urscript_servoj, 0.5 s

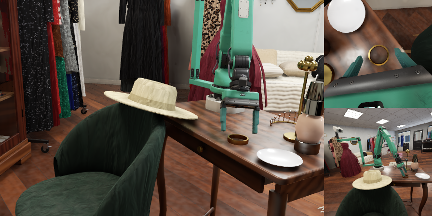R joints -47 18 137 -2 172, 272 295 43, 31 34 -89, 82 -57 7, 92. Camera 1108 924 382, -61 -75 -27, -78 62 4
servoj([-0.8257, 0.3124, 2.3946, -0.0388, 2.9941])
rq_move(41)

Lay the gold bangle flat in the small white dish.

servoj([-0.8252, 0.3984, 2.3726, -0.1027, 2.9940])
